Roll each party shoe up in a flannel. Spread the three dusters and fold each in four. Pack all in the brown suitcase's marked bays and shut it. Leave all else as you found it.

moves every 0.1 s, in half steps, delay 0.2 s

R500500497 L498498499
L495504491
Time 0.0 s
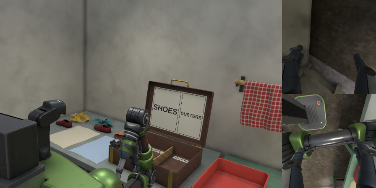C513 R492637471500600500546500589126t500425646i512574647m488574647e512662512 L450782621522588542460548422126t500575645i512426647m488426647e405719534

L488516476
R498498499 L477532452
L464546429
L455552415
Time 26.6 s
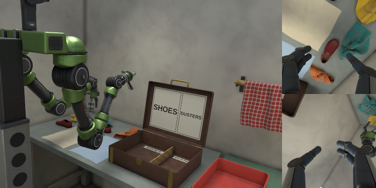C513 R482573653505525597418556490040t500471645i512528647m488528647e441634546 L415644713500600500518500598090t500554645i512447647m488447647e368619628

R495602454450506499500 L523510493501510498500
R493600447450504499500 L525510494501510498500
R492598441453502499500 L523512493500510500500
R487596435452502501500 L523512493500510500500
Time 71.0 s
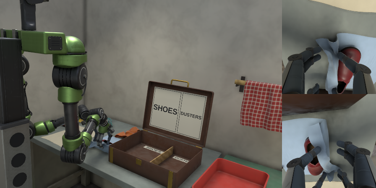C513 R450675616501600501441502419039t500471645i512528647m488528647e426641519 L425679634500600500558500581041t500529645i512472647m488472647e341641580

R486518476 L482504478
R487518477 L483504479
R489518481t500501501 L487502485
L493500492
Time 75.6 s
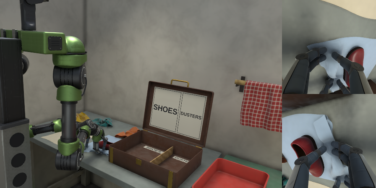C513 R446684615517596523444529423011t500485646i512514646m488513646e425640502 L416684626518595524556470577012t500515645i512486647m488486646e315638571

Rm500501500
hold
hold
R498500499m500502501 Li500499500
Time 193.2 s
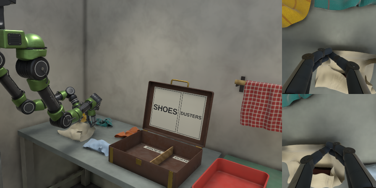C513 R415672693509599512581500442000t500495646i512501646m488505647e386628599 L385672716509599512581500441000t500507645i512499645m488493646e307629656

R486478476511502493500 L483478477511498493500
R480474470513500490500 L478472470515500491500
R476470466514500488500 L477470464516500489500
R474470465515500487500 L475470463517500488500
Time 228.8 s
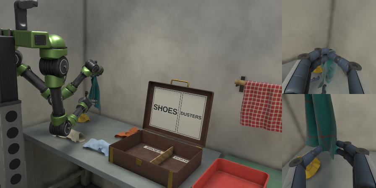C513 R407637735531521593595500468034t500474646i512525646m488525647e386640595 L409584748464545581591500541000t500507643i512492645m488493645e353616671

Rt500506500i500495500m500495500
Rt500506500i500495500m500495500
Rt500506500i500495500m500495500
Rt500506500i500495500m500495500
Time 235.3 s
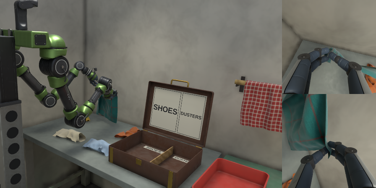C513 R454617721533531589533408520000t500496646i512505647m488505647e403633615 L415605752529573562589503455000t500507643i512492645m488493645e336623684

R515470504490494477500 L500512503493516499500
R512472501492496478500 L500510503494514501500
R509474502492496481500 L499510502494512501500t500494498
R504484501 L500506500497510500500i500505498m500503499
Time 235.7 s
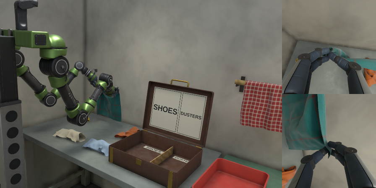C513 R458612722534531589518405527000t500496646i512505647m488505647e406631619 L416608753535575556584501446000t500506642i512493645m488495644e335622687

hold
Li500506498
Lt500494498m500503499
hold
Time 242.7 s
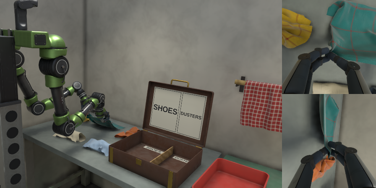C513 R442660697529563572523423559000t500496646i512505647m488505647e390640596 L399662728513597519581500442000t500505643i512492645m488497644e318635671

R471532460492500504500 L471534460491500505500
R471534460493500502500 L472534461492500507500
R471532462493500502500 L472534461492500507500
R473532464493500502500 L473532464492500507500
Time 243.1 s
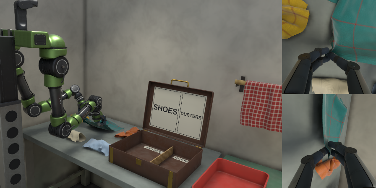C513 R436667690527568568525426563000t500496646i512506647m488505647e387641590 L393668721509599513581500442000t500505643i512492645m488497644e313637667

R474528465493500502500 L473530464492500504500
R474528465493500502500 L474528465492500504500
R476526466493500502500 L476528466494500505500
R476526469493500502500 L476526469494500505500
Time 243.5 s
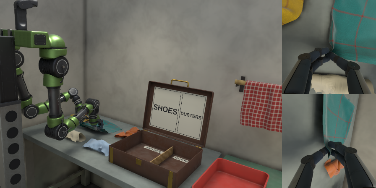C513 R432672684526571566526429566000t500496646i512506647m488505647e384641584 L389674714506599508581500442000t500505643i512492645m488497644e310638663

R478524470495500504500 L478526470494500505500
R478524470495500504500 L479524471495500504500
R479522471496500502500 L481522473495500504500
R481520473496500502500 L481520473495500504500
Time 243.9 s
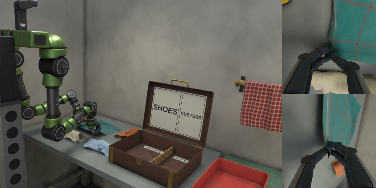C513 R428677678525574563527432569000t500496646i512506648m488505647e381641579 L385679709503600504581500442000t500505643i512492645m488497644e306639659

R483518477496500502500 L483518477495502504500
R484516478496500502500 L484516478
L488512486498500503500
R493504492
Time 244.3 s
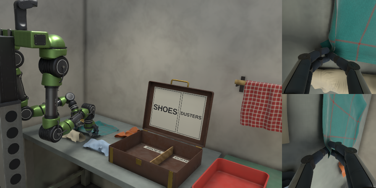C513 R425681673524576561528435570000t500496646i512506648m488505647e379640575 L382683704501600501581500442000t500505643i512492645m488497644e303640657

hold
R498500499
hold
hold
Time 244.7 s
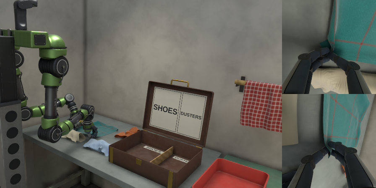C513 R423682672524576560528435571000t500496646i512506648m488505647e379640574 L380684703499600500581500442000t500505643i512492645m488497644e302640656

hold
L500502497501502498500
hold
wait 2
L498500499
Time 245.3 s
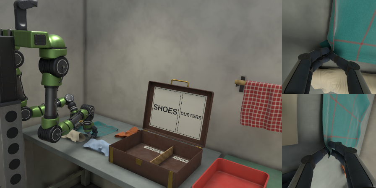C513 R423683672524576560528435571000t500496646i512506648m488505647e379640574 L380685702500600500581500441000t500505643i512492645m488497644e302640656

Lt500501499i500501499m500497500
Lt500515502i500488501m500484502
Lt500522502i500480501m500478502
Lt500523502i500479501m500478502
Lt500515501
Li500494501
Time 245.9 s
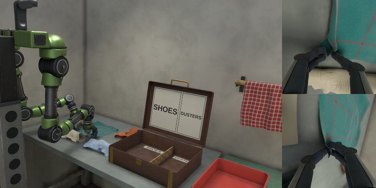C513 R423683672524576560528435571000t500496646i512506648m488505647e379640574 L380685702500600500581500441022t500520645i512480646m488482646e302640656

Li500498500
hold
L497500500
L493502502
L492504504
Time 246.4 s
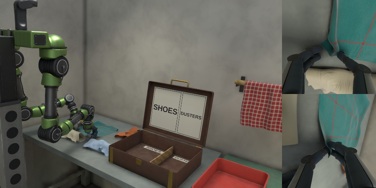C513 R423683672524576560528435571000t500496646i512506648m488505647e379640574 L380685702500600500581500441042t500530645i512471646m488471646e302640656

L492504504
L492504504
L492504504
L489504504m500499501
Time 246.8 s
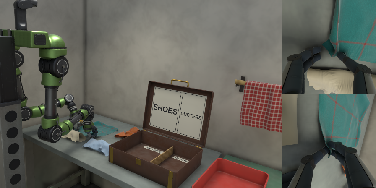C513 R423682672524576560528435571000t500496646i512506648m488505647e379640574 L379685703500600500581500441042t500531645i512471646m488472646e302640656

L489502504500500500500t500499501i500499501m500498501
L489502504t500498501
L489504504m500497501
L489504504t500497500m500497501
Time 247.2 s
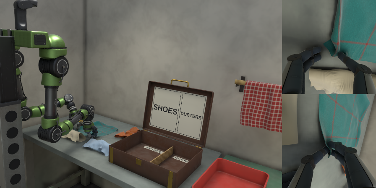C513 R423683672524576560528435571000t500496646i512506648m488505647e379640574 L378685704500600500581500441043t500532646i512471646m488473646e301640656

L489504504
L491504505
L491504505t500497499
Lm500497500
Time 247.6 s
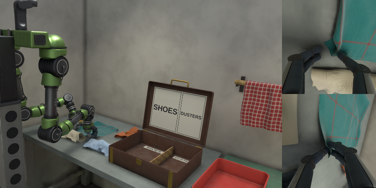C513 R423683672524576560528435571000t500496646i512506648m488505647e379640574 L377685705501600500581500441042t500530646i512472647m488472647e301640655

L494502501m500496500
Lt500501500i500498500
Li500497500
hold
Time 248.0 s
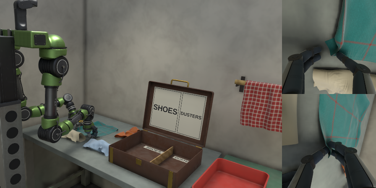C513 R423683672524576560528435571000t500496646i512506648m488505647e379640574 L376685705500600500581500441040t500528645i512472647m488471646e301640655

hold
Lt500501500
hold
Rt500508495i500493496m500493496 Lt500502501m500499501
Rt500496498i500503498m500503498
Rt500488499i500509499m500510499
Rt500486500i500511500m500511500 Li500501500m500499501
Rt500487501m500510501
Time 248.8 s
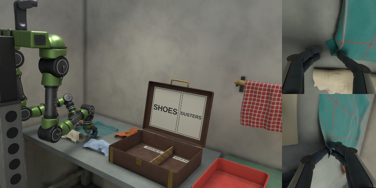C513 R423682672524576560528435571000t500496645i512506647m488506647e379640574 L376685706500600500581500441043t500530646i512470646m488470647e301640655

Rt500495500i500505500m500505500 Lm500499500
Rt500499500i500501500m500501500
Lt500501499
Lm500500501
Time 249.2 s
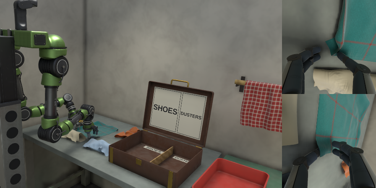C513 R423683672524576560528436571017t500482645i512516647m488516646e379640574 L376685706500600500581500441043t500530646i512471646m488470647e301640655

Lm500500501
hold
Lt500499500
Lm500501500
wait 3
R494494485501500498500t500491500i500509500m500509500 L498496499m500502499
R490486474507502498500 L498488499t500496499i500503499m500504499
R485470463516508499500 L497476498t500492498i500507498m500508498
R485454463523514503500 L497468498t500487497i500510498m500510498
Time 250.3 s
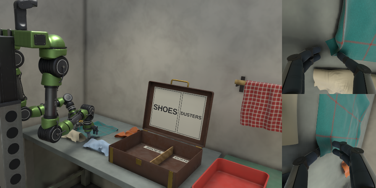C513 R423682671524576560528435571019t500481645i512517647m488517647e378640573 L376685706500600500581500441042t500530645i512471646m488471647e301640655

R489444471528520506500 L500462500t500499501i500501501m500501501
R493442482530524510500 L503462502501500498500t500500501i500500501m500500501
R498446493527528514500 L505462506502498497500t500506502i500497501m500496501
R499450502524530518500 L507464508506498495500
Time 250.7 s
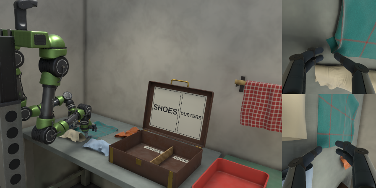C513 R421676666527569567533428561034t500474645i512525647m488525647e373638564 L376681705500600500581500441025t500520643i512478645m488479645e301640656

R499456507520532520500 L508464509506500495500
R500460510517532523500 L508464509508500493500i500499501
R499464512514532524500 L509464512508500493500
R502466514512532524500 L510466513511500493500
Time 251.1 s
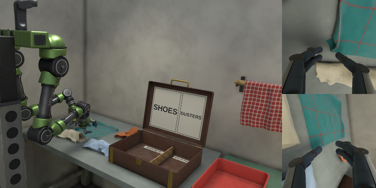C513 R421667666533562571550425543034t500474645i512525647m488525647e370637560 L377674707503600503581500442034t500526645i512475646m488475646e302640657

R501470516509532525500 L510468513511500493500
R502474517508532526500 L511468511511500493500
R503474520508532526500 L510466513511500493500
R503474520506532528500 L510466513511500493500
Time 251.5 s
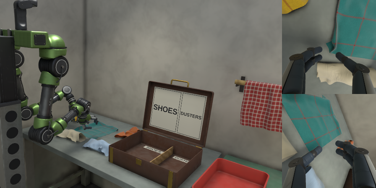C513 R421661668538562568567431526034t500474645i512525647m488525647e371638562 L379668709507599508581499442034t500526645i512474647m488475646e303640657

R503474520506532528500 L510466513511500493500
R501474518506530528500 L510468513509500492500
R501476518506530528500 L513466513509500492500
R503476520506532528500 L512466514511500493500
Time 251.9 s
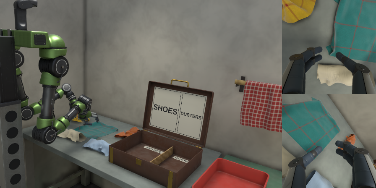C513 R422657672540566563581442509034t500474645i512525647m488525647e374639567 L381663712511598514581500442034t500526645i512475647m488475646e304640658

R504476518506532528500 L512466514511500493500
R504474518508532526500 L510468513511500493500
R504474518508532526500 L511468511511500493500
R503474520506532525500 L511468511509500495500
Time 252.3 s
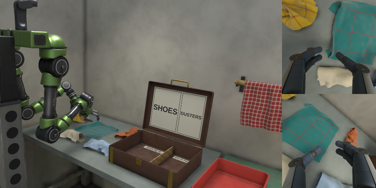C513 R423653675540571558590457491034t500474645i512525647m488525647e377640572 L384657715515597520581500442034t500526645i512475647m488475646e305640659

R503474520505532526500 L510466513511500493500
R503474520506530528500 L510466513509500492500
R503474520506530528500 L510466513509500492500
R504474518508532526500 L511466511509500492500
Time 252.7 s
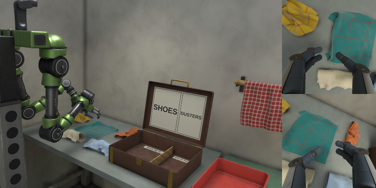C513 R423649678540575553592471471034t500474645i512525647m488525647e380641577 L386652717519595526581500442034t500526645i512475647m488475646e306639660

R502474517506532528500 L511468511511500493500
R502476517508532526500 L511468511511500493500
R502478514506526522500 L510474510509500495500
R501484511505520516500 L507478508
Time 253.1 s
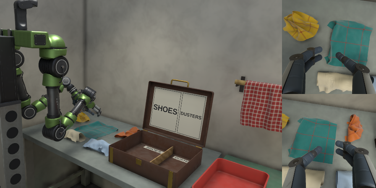C513 R424644682536580548588488454034t500474645i512525647m488525647e382641582 L388646720523592531581499442034t500526645i512475647m488475646e307639661

R499490507503512510500 L502486504504500498500
hold
hold
R498498499
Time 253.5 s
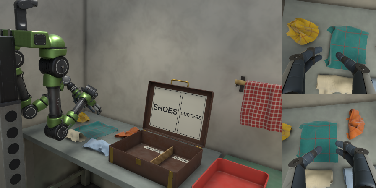C513 R424642684533582546581499442034t500474645i512525647m488525647e384641585 L390642722525590535581500441034t500526645i512475647m488475646e309639662

hold
B501500500
B509500500
B521500500
B531500500
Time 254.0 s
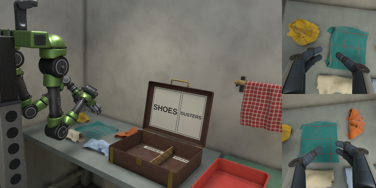C513 R424641684534582546581500441034t500474645i512525647m488525647e384641585 L390642722526590535581500441034t500526645i512475647m488475646e309639662

B531501501
L505504506 B521501501
hold
hold
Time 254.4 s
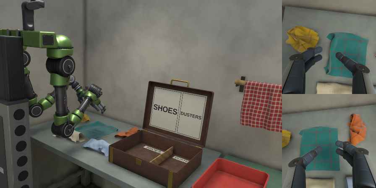C513 R432642695533583545581500441034t500474645i512525647m488525647e390641594 L397642732525590535581500442034t500526645i512475647m488475646e315639671

hold
hold
hold
hold
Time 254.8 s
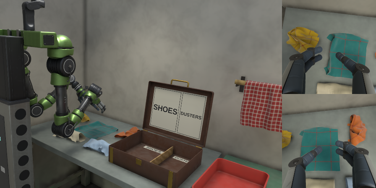C513 R430641693534582546581500441034t500474645i512525647m488525647e391641595 L396641731526590536581500442034t500526645i512475647m488475646e315639672

hold
hold
hold
hold
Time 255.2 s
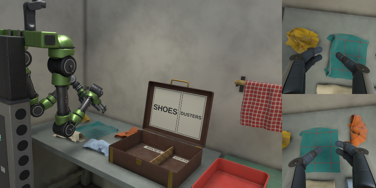C513 R432642695533583545581500441034t500474645i512525647m488525647e391641595 L397642733525590535581500442034t500526645i512475647m488475646e316639673

hold
hold
R502510501495500504500t500503500i500496500m500497500 L501510508498500503500t500504501i500497500m500496501
R504520501489500507500t500511500i500488500m500488500 L503520515495500509500t500508501i500492500m500492501
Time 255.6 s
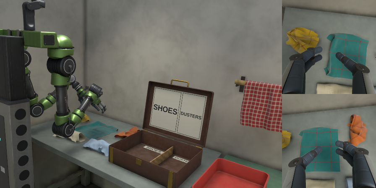C513 R431641695533582546581500441034t500474645i512525647m488525647e391641595 L397642732526590535581500442034t500526645i512475647m488475646e316639673

R510536503483500512500t500511500 L508536529493498515500m500492500
R516548505478500516500t500502500i500498500m500498500 L512546540490498520500t500505500
R518556506475500519500t500506498i500495498m500495498 L515554547487498523500
R518560506474500520500t500501500i500498500m500499500 L515556547486498525500m500499500
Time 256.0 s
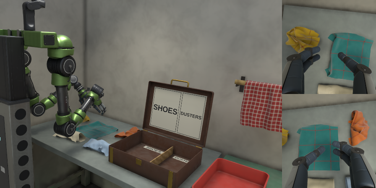C513 R432646695529587540581499442016t500483645i512516647m488516647e392641597 L397646735520592533581503442048t500533646i512468647m488468647e318638675

R517560508474500520500t500507498i500494498m500494498 L513558545486496525500
R518560506473500519500t500509497i500492498m500492498 L513556545489496524500
R518558506473500519500t500501501i500500501m500499501 L513556545489498524500
R517558508473500519500t500500501i500499500m500500501 L513556548489498524500
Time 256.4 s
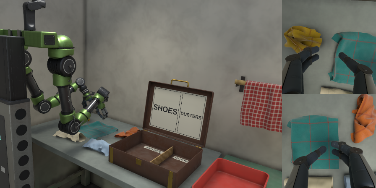C513 R436657696518595526581500442010t500486644i512513646m488513646e397640604 L400656744506597525581510443050t500534646i512467647m488467647e325635683

R517560508475500519500t500495503i500503502m500504502 L515558547487498523500
R517558508475500519500t500498501m500502500 L515556547487498523500
R515550504478500516500 L511546539490498520500
R510538503483500512500i500501500 L508534529492498514500
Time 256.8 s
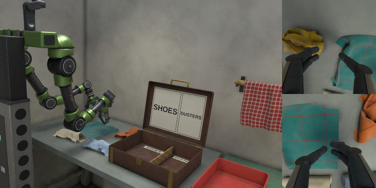C513 R439667698507599510581500442008t500487645i512511646m488512646e403638612 L402667752491598517580518443051t500534646i512467647m488467647e333629691

R504522501 L503520515497498508500
hold
Rm500500501
R498498499500500500500
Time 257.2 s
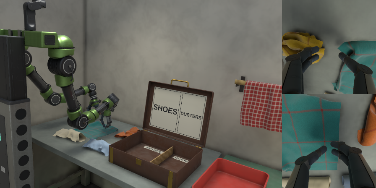C513 R440674698500600500581500442010t500486645i512513647m488513646e407636617 L404673757482598512579522443051t500534646i512467647m488467647e339623698

R500498500
hold
hold
hold
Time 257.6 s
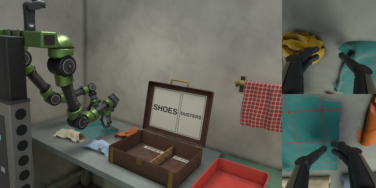C513 R440674698500600500581500442010t500486645i512513647m488513647e407636618 L404673757482598513579522443051t500534646i512467647m488467647e339623698

R497502498 L500502497502500501500t500491500i500509500m500508500
R497508498 L502506497t500488500i500513500m500512500
R498514499 L504514495502500504500t500487500i500513500m500512500
R498520499 L505518496504500505500t500498499i500502499m500501500
R498522499 L505522494505502506500t500494498i500505498m500504499
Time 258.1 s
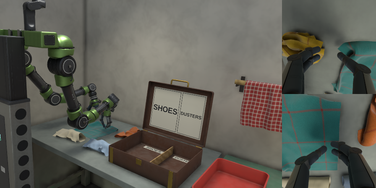C513 R440674698500600500581500442010t500486645i512513647m488513647e407636618 L404674757482597513579522443039t500528646i512472647m488472647e339623698

R498524496 L505522494507500508500t500497500i500504500m500503500
R500524497 L505524494507500508500t500496500i500503500m500503500
R500524497 L505524494505500506500t500494498i500505499m500505499
R498524499 L506522495505500506500t500499500i500501500m500503500
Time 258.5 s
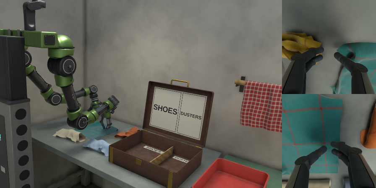C513 R440678698500600500581500442010t500486645i512513647m488513647e406637617 L405677756478596516578527443025t500521645i512480646m488478646e341623697

R498522499 L505522494505500506500t500497499i500503499m500503499
R498520499 L505518494504500505500t500502502i500499501m500501501
R498514499 L504514495504500505500t500498500i500502500m500502500
L502508497t500502501i500499501m500500501
